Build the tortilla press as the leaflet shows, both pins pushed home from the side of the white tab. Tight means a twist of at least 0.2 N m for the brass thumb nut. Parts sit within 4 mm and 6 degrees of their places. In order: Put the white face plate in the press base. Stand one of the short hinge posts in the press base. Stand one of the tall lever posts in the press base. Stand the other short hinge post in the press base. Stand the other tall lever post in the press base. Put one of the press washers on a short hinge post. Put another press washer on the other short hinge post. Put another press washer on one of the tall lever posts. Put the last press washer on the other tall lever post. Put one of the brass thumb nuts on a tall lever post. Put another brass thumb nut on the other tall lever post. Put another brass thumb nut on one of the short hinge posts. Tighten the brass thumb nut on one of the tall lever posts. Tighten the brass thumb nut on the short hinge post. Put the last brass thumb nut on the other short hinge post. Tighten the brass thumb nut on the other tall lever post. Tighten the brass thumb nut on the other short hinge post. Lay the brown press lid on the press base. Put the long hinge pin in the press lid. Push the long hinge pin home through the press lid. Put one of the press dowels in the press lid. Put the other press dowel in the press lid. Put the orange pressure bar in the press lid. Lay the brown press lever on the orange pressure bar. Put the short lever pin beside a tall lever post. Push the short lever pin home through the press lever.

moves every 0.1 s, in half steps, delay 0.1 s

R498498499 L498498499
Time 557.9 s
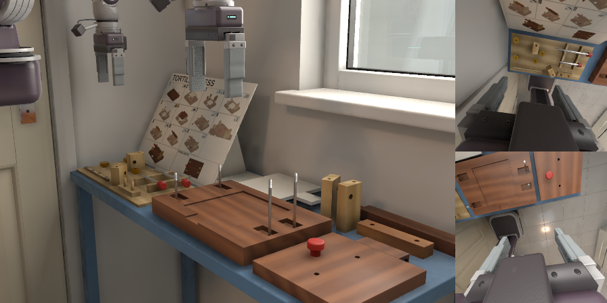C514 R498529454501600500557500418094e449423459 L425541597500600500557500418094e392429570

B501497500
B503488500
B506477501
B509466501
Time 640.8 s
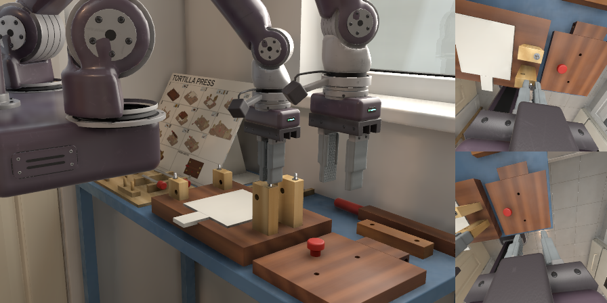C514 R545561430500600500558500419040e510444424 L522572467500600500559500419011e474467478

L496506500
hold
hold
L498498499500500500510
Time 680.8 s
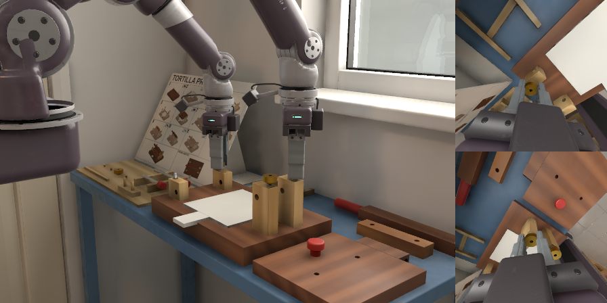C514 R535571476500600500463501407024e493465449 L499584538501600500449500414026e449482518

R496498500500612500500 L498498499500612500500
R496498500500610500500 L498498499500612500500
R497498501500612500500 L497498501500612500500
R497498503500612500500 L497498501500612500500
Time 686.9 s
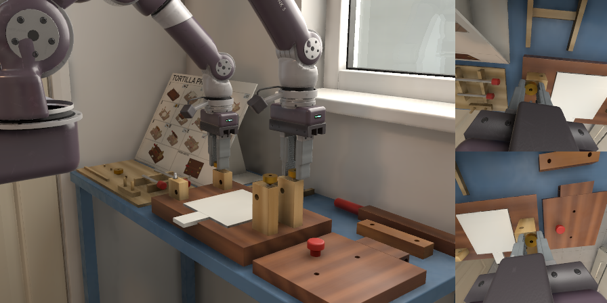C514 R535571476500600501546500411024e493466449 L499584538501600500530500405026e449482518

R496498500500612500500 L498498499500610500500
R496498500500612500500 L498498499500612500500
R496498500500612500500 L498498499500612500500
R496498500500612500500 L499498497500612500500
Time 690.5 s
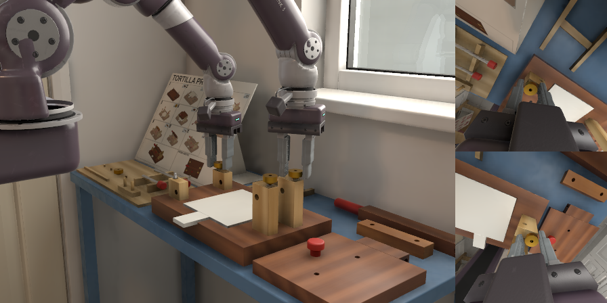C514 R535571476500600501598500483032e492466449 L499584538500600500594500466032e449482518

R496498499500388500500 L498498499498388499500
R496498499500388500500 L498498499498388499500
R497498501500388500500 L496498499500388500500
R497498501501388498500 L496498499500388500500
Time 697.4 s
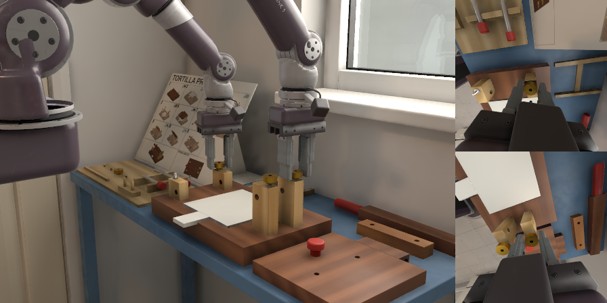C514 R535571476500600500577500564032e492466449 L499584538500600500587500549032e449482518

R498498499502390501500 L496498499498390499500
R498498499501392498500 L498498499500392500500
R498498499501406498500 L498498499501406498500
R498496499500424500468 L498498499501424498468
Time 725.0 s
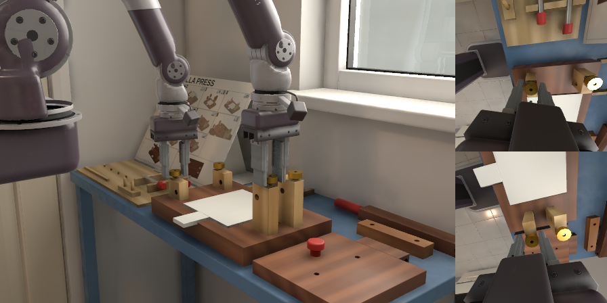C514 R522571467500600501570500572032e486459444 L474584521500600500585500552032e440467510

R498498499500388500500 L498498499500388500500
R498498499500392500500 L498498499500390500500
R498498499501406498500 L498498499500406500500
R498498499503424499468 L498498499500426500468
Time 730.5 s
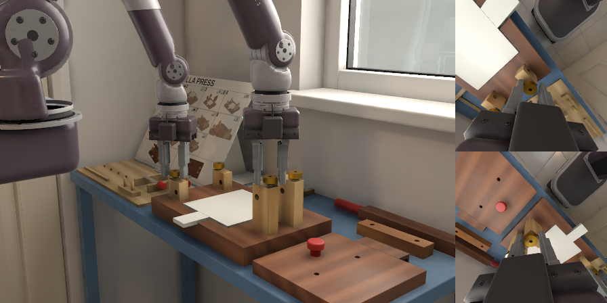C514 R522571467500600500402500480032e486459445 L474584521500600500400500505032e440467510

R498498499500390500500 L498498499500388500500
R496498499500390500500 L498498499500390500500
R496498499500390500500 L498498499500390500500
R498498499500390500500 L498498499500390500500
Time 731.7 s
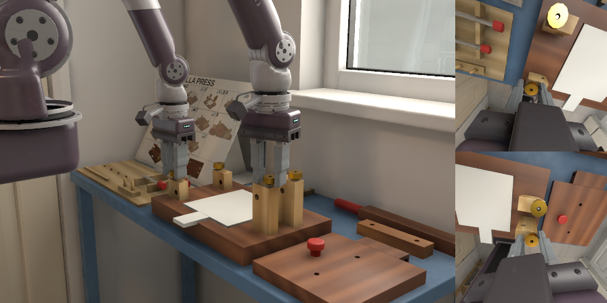C514 R522572467500600500593500463032e486459444 L474584521500600500581500441032e441467510

R497498501500390500500 L498498499501390498500
R498498499500390500500 L498498499501390498500
R498498499502390501500 L498498499500390500500
R498498499502388501500 L498498499500388500500
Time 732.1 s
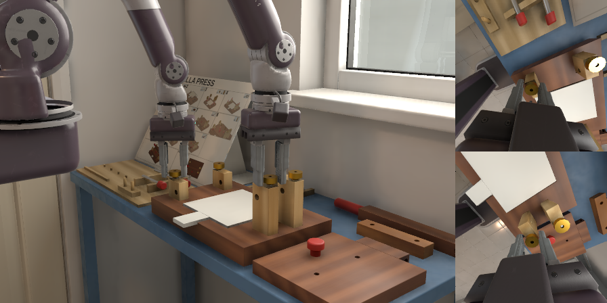C514 R522572467500600500589500546032e486459445 L474584521500600500597500522032e441467510

R498498499501388498500 L498500499500388500500
R498498499501390498500 L498500499500390500500
R498498499500390500500 L497498501501390498500
R498498499500406500500 L497498501501406498500
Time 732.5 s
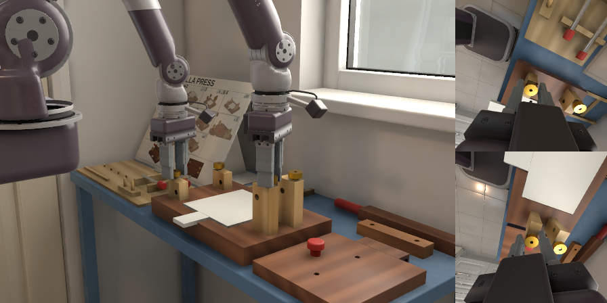C514 R522572467500600501524499597032e486459445 L474584521500600500547500588032e441467510

R498498499500424500468 L498498499500424500468
R498498499500458500500 L500498500500458500500
L500498500500486500500
R498498499501498498500
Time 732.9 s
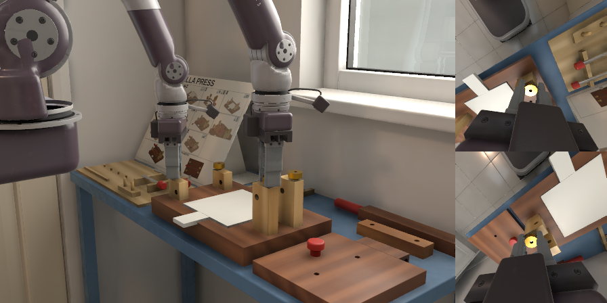C514 R522572467500600500478500598024e486459445 L474584521500600500503500600026e441467510

hold
hold
R497498501500532500500 L500498500500532500500
R497498501500566500500 L500498500500566500500
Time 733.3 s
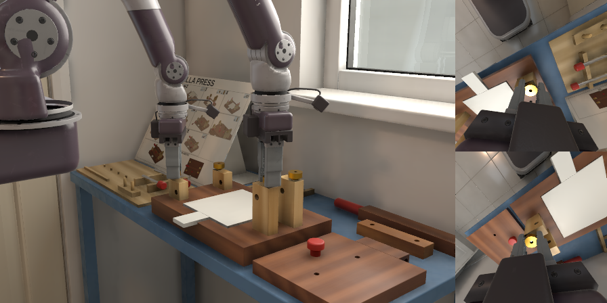C514 R522572467500600500481500598024e486459445 L474584521500600500505500600026e441467510

R498498499500588500500 L500498500501590498500
R498498499500604500500 L500498500501606498500
R498498499500610500500 L498498499500612500500
R498498499500612500500 L499498497500612500500
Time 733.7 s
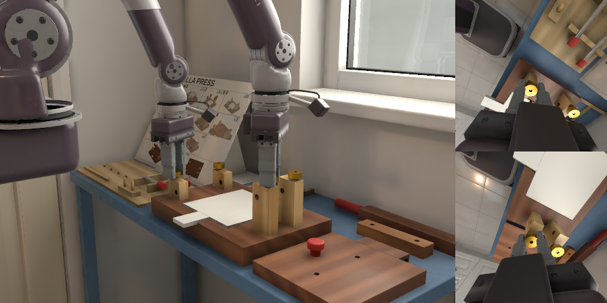C514 R522572467500600500550499587024e486459444 L474584521500600500570500572026e441467510

R498498499500610500500 L499498497500610500500
R498498499500612500500 L497498497500614500500
R496498499500610500500 L497498497500612500500
R496498499500610500500 L495498496500610500500
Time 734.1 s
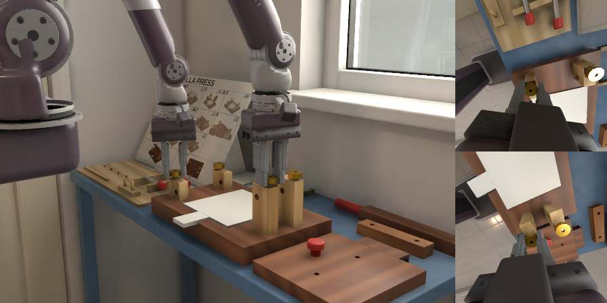C514 R522572467500600501598500520024e486459444 L474584521501600500600499495026e441467510

R496498499500612500500 L495498496499612502500
R496498499500610500500 L494498498499610502500
R496498499500612500500 L494498498499612502500
R494498498500612500500 L493498497499610502500
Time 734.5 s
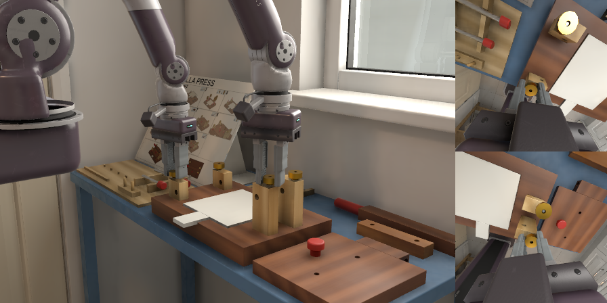C514 R523572467500600501579500439024e486459444 L475584521501600500562500421026e441467510

R494498498500612500500 L492498499499612502500
R494498498500612500500 L492498499500612500500
R494498498500610500500 L491498501500610500500
R494498500500612500500 L493498502501612503500
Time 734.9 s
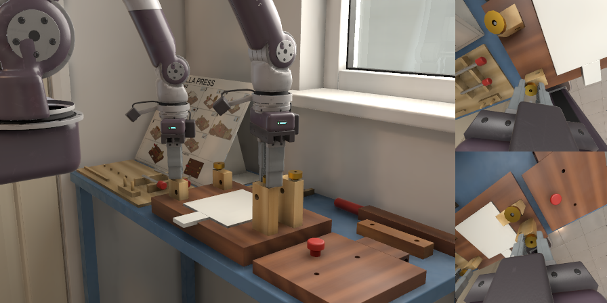C514 R523572467501600501505501400024e486459444 L475584521501600500481500402026e441467510

R494498500499610502500 L493498502501610503500
R494498500499612502500 L493498502500612500500
R494498500500612500500 L494498504500612500500
R496498500500610500500 L494498504502612501500
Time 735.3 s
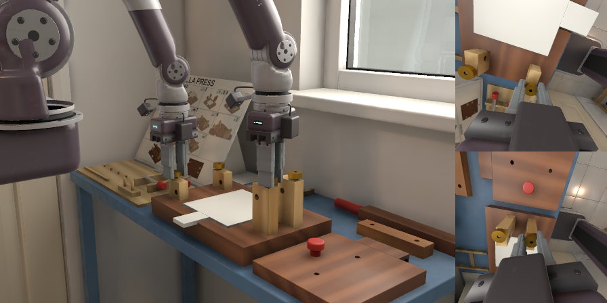C514 R523572467500600501428501430024e486459444 L475584520501600499413500450026e441467510

R496498500500612500500 L494498504502612501500
R496498500500612500500 L496498505500610500500
R496498500500612500500 L496498505500612500500
R495498502500608500500 L497498503501608498500
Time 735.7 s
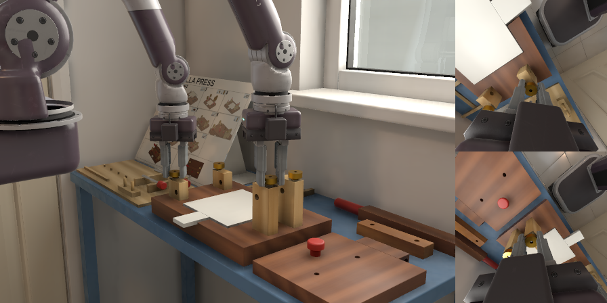C514 R522572467501600501400500508024e486459444 L474584520500600499405500532026e441467510

R497498501499596502500 L497498503501596498500
R497498501499576502510 L499498504501576498510
R497498501500542500508 L499498504500544500506
R497498501500514500500
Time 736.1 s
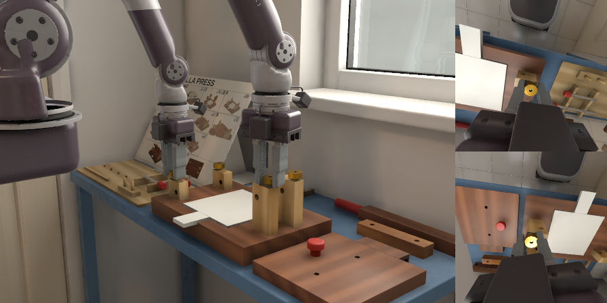C514 R522572467500600501426500567034e486459445 L474584521500600500445501583036e441467510

hold
R498498499500494500500 L496498499501494498500
R498498499500468500500 L496498499501468498500
R498498499500438500500 L498498499500438500500
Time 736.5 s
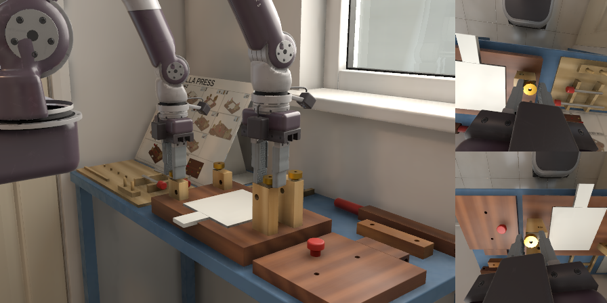C514 R522572467500600500424500565032e487459445 L474584521501600500443501582032e441467510

R498498499501412498500 L500498500500412500500
R498498499501396498500 L498500499500396500500
R497498501500390500500 L498500499500392500500
R497498501500388500500 L498498499500388500500
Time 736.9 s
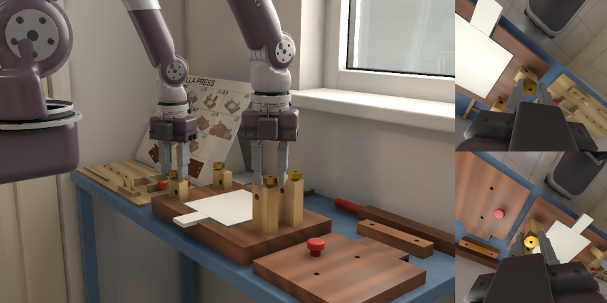C514 R522572467501600500400501501032e486459445 L474585521501600500403501526032e441467510

R498498499500390500500 L498498499500388500500
R498498499500390500500 L498498499500388500500
R498498499500390500500 L498498499500390500500
R498498499500388500500 L498498499500390500500
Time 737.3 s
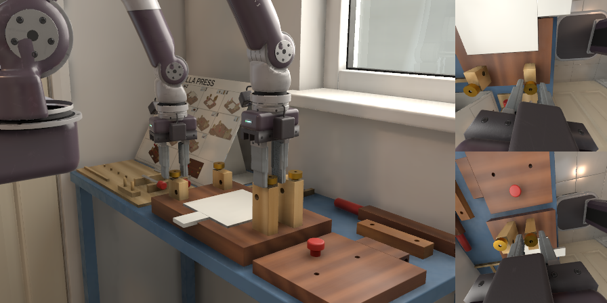C514 R522572467501600500426501433032e486459445 L474584521501600500412501453032e441467510

R498498499500388500500 L498498499500390500500
R498498499499388502500 L498498499500388500500
R498498499499390502500 L498498499500388500500
R498498499500388500500 L498498499500388500500
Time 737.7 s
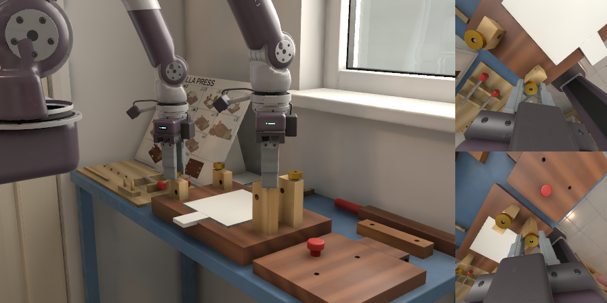C514 R522572467500600500512500401032e486459445 L474584521501600500487500401032e441467510

R498498499500388500500 L498498499500388500500
R498498499500390500500 L498498499500390500500
R498498499500390500500 L498500499500390500500
R498498499500390500500 L498500499498390499500
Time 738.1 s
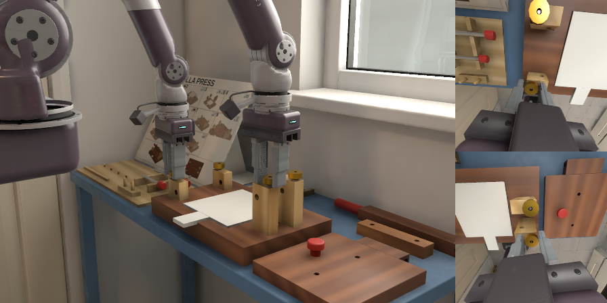C514 R522572467500600500583500444032e486459445 L474584521500600500567500426032e441467510

R498498499502388501500 L496498499498388499500
R497498501502388501500 L496498500500388500500
R496498499501390498500 L498498499502390501500
R496498499501390498500 L500498500500390500500
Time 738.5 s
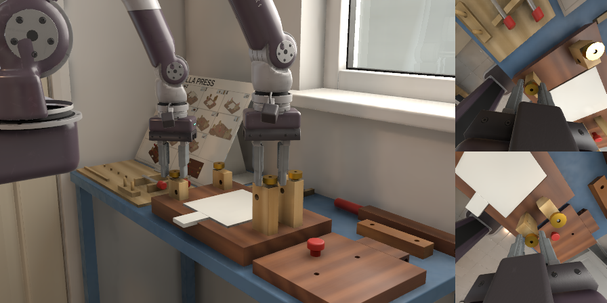C514 R522572467500600501596500526032e486459444 L474584521500600500600500502032e441467510

R498498499500388500500 L498498499501390498500
R500498500500388500500 L498498499501388498500
R498498499501388498500 L498498499500388500500
R498498499501392498500 L498498499500392500500
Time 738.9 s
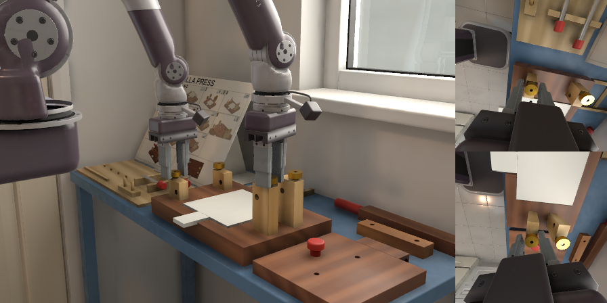C514 R522572467500600501543500590032e486459444 L474584521500600500564500577032e441467510

R497498501500406500500 L498498499500406500500
R497498501500424500468 L498500499500424500468
R498498499500456500500 L499500502500456500500
hold
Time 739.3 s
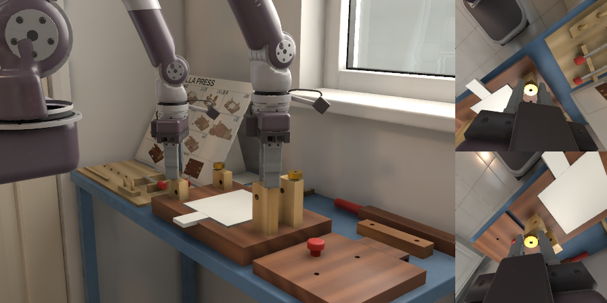C514 R522572467500600500480500598024e486459445 L474584521500600499505501600026e441467510

hold
hold
hold
R498498499500532500500 L497500501501532498500
R498498499500566500500 L497500501501566498500
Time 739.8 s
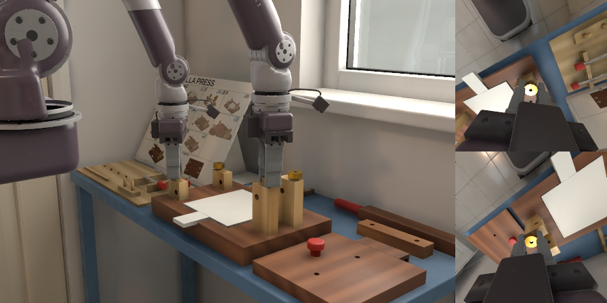C514 R522572467500600500481500598024e486460445 L474584521500600499506501600026e441467510

R498498499500588500500 L498500499500590500500
R498498499500602500500 L498500499502604501500
R498498499500610500500 L498500499500612500500
R498498499500610500500 L498500499500612500500
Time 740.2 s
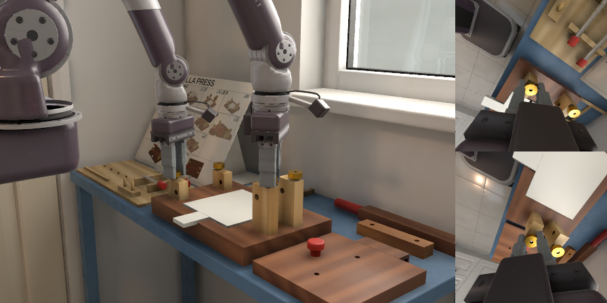C514 R522572467500600501550499587024e486459444 L474584521500600500570500572026e441467510

R498498499500610500500 L496500499500610500500
R496498499500610500500 L496498499500612500500
R496498499500612500500 L496500499500614500500
R496498499500612500500 L496500499500610500500
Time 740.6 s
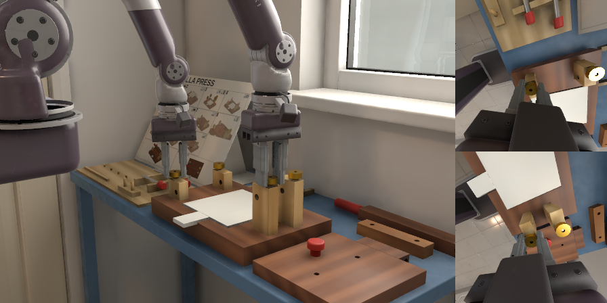C514 R522572467500600501598500520024e486459444 L474584521500600500600499494026e441467510

R496498499500612500500 L496500499500610500500
R496498499499610502500 L494500498500610500500
R496498499499610502500 L494500500500612500500
R496498499500610500500 L494500500500612500500
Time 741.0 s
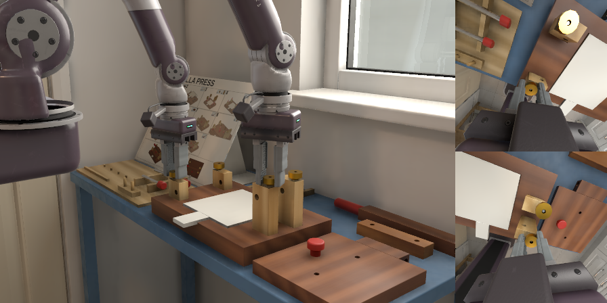C514 R523572467500600501579500439024e486459444 L474584521501600500562499421026e441467510

R496498499500612500500 L494500500499612502500
R496498499499612502500 L494500500499610502500
R494498498499612502500 L494500500500612500500
R496498500500610500500 L493500502500610500500
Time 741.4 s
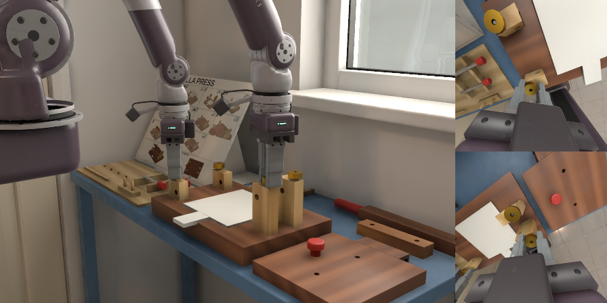C514 R523572467500600501505501400024e486459444 L474584521501600499480500402026e441467510

R496498500500610500500 L495500502502610501500
R496498500500612500500 L495500502502612501500
R496498500500612500500 L495500502500612500500
R496498500500614500500 L495498502500612500500
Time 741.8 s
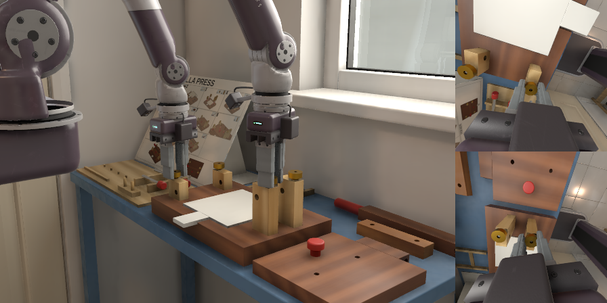C514 R523572467500600501429501430024e486459444 L474585521500600500413500450026e441467510

R496498500500612500500 L495498502500612500500
R496498500499610502500 L497500503502610501500
R496498500499612502500 L497500503502612501500
R496498500500608500500 L497500503500608500500
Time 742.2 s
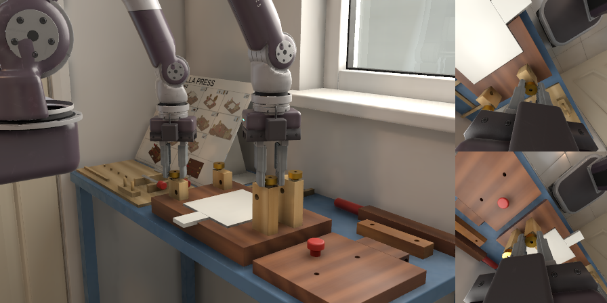C514 R522572467500600501400500508024e487459444 L474585521500600500405500532026e441467510

R496498500500596500500 L497500503500596500500
R497498501500576500510 L497498501500576500510
R497498501500542500508 L497498501500542500506
R497498501500514500500 L497498501501514498500
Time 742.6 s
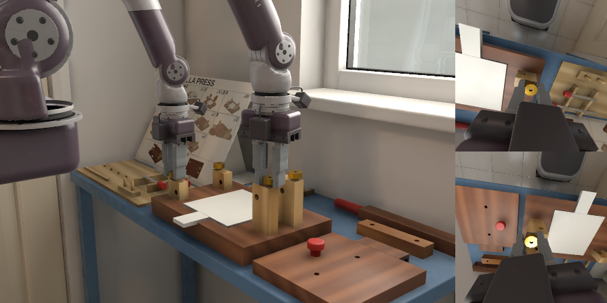C514 R522572467500600501425500567033e486459444 L474585521500600500444500583036e441467510

L497498501501502498500
R498498499500494500500 L498498499500494500500
R498498499500470500500 L500498500500468500500
R498498499500440500500 L500500500500440500500
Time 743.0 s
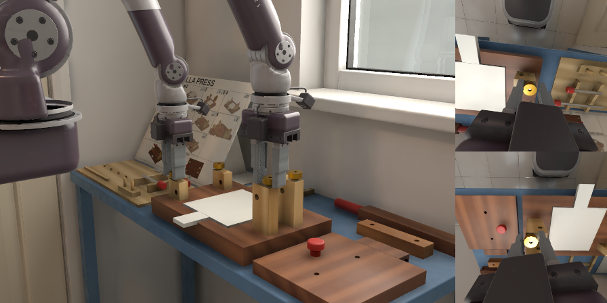C514 R522572467500600501424500565032e486459445 L474585521500600500442500582032e441467510

R498498499500414500500 L498500499500416500500
R498498499500398500500 L496498499500400500500
R498498499500394500500 L496498499500394500500
R498498499500394500500 L497498501500392500500
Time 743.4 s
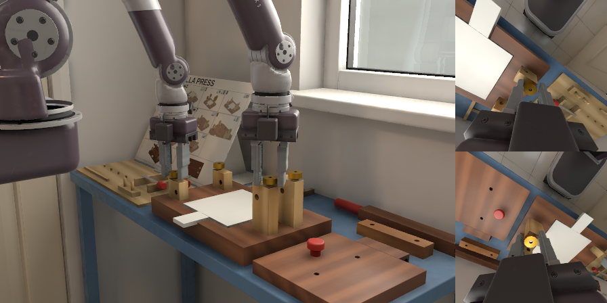C514 R522572467500600500400500503032e487460445 L474585521500600500404500529032e441467510

R497498501500394500500 L497498501500392500500
R497498501502394501500 L498498499500394500500
R498498499502392501500 L498498499500394500500
R498498499500392500500 L498498499500392500500
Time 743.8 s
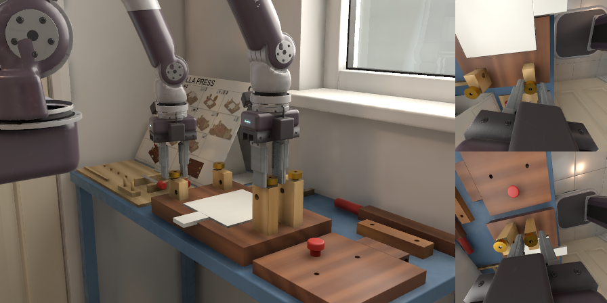C514 R522572467500600501429500429032e487460445 L474585521501600500414500449032e441467510

R498498499500394500500 L498498499500394500500
R498498499500394500500 L498500499500394500500
R498498499500394500500 L498500499500394500500
R498498499500394500500 L498498499500394500500
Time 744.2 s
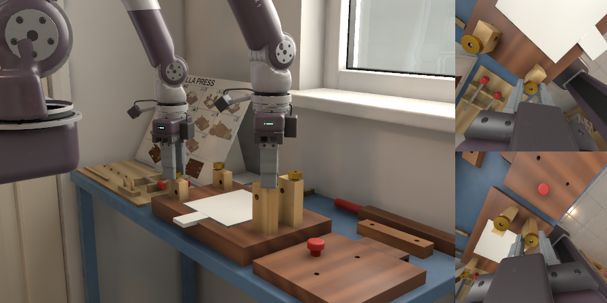C514 R522572467500600500503500400032e486460445 L474585521501600500478500402032e441467510

R498498499500394500500 L498498499500392500500
R498498499500394500500 L498498499500394500500
R498498499500394500500 L498498499500394500500
R498498499500394500500 L498498499500394500500
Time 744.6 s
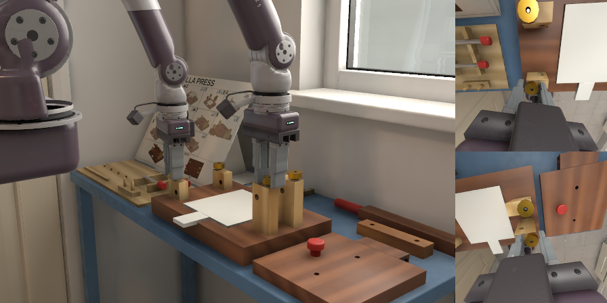C514 R522572467500600500575500434032e486460445 L474585521500600500556500417032e441467510

R498498499500392500500 L498498499500394500500
R498498499500394500500 L500498500500394500500
R498498499502392501500 L500498500500392500500
R497498501502392501500 L498500499500392500500
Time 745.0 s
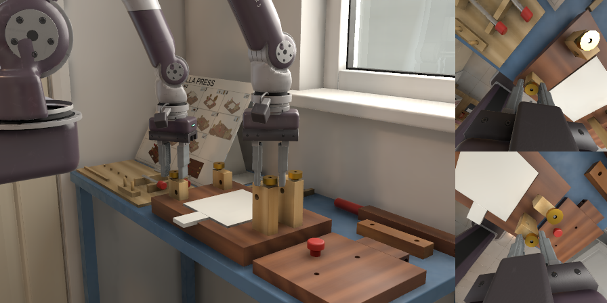C514 R522572467500600500599500510032e487460444 L474585521500600500599500485032e441467510

R498498499501394498500 L496500499501394498500
R498498499501396498500 L498498499501396498500
R498498499500410500500 L498498499500410500500
R498498499500426500468 L498498499500426500468
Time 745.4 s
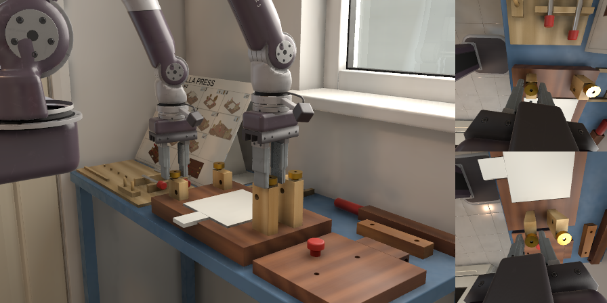C514 R522572467500600501563499578032e487460445 L474585521500600500580500560032e441467510

R498498499500456500500 L498498499500456500500
hold
hold
hold
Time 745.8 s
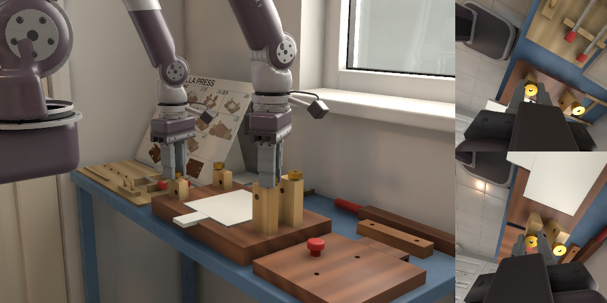C514 R522572467500600500539500592025e487460445 L474585521500600500561500579026e441467510

hold
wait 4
R498498499500530500500 L499498497500530500500
R498498499500562500500 L499498497500562500500
R498498499500578500500 L497498497500578500500
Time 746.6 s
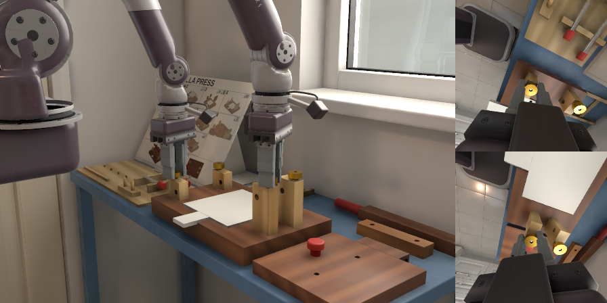C514 R522572467500600501554500584025e487460444 L474585521500600500573500569026e441467510

R496498499500582500500 L497498497500584500500
R496498499500584500500 L497498497500586500500
R496498499498586499500 L497498497500586500500
R496498499498584499500 L497498497498586499500
